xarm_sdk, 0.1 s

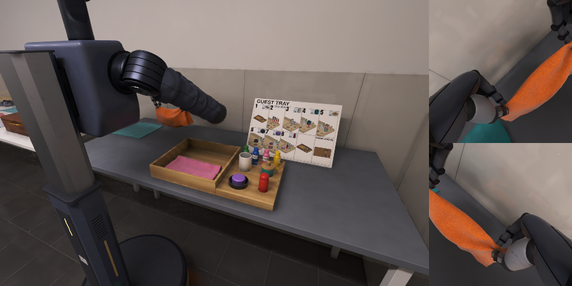R 550 19 202, 5 7 -100, 97 24 7, 0, tips 16 37 124, 16 56 124, 7 45 63, -10 42 56, -22 42 51. L 545 202 201, 6 -7 -100, -98 18 -7, 0, tips 15 -39 125, 16 -55 126, 6 -45 63, -10 -43 56, -22 -42 51. Base. Camera -378 -688 534, 79 43 -43, 47 -88 -2
right.set_servo_cartesian([550.4, 18.7, 201.8, 176.2, -3.2, 104.0])
right.set_gripper_position(0)
right.move_thumb(16.0, 37.4, 123.6)
right.move_index(16.1, 56.5, 124.3)
right.move_middle(6.7, 44.8, 63.0)
right.move_ring(-10.2, 42.5, 56.1)
right.move_little(-21.8, 41.5, 51.3)
left.set_servo_cartesian([544.5, 202.2, 201.2, -176.1, -3.3, -100.8])
left.set_gripper_position(0)
left.move_thumb(14.7, -39.1, 125.4)
left.move_index(16.0, -54.7, 126.4)
left.move_middle(6.4, -45.1, 62.7)
left.move_ring(-9.7, -43.3, 55.7)
left.move_little(-21.8, -41.5, 50.8)
base.move(0.0, 0.0, 0.0)

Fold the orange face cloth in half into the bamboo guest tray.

right.set_servo_cartesian([550.2, 18.8, 201.6, 176.2, -3.2, 104.0])
right.set_gripper_position(2)
right.move_thumb(16.9, 51.4, 118.7)
right.move_index(18.4, 43.5, 119.4)
right.move_middle(6.7, 44.8, 62.9)
right.move_ring(-10.2, 42.5, 56.0)
right.move_little(-21.5, 41.5, 51.3)
left.set_servo_cartesian([544.5, 201.9, 201.0, -176.1, -3.3, -100.8])
left.set_gripper_position(1)
left.move_thumb(16.9, -61.0, 117.0)
left.move_index(20.3, -33.4, 117.7)
left.move_middle(6.5, -44.4, 62.9)
left.move_ring(-9.8, -43.5, 55.5)
left.move_little(-21.5, -41.5, 50.8)
base.move(0.1, 0.0, 0.0)
